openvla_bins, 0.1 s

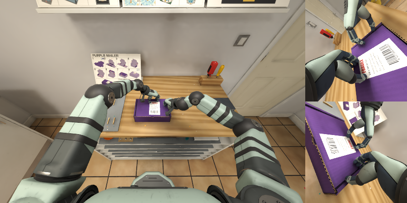R 102 48 719, -3 60 80, -39 -75 54, 43, tips 12 12 104, 18 67 105, 4 67 105, -11 68 102. L 8 -2 758, 1 63 77, -95 25 -20, 41, tips 13 -13 104, 17 -66 105, 4 -67 106, -11 -66 102. Base. Head 0 50. Camera 1522, 0 -64 -77

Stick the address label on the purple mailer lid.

136 122 117 135 121 124 137 128 128 128 128 128 128 128 128 128 128 128 128 119 126 118 130 123 117 130 128 128 128 128 128 128 128 129 128 128 128 128 128 128 128 128 128
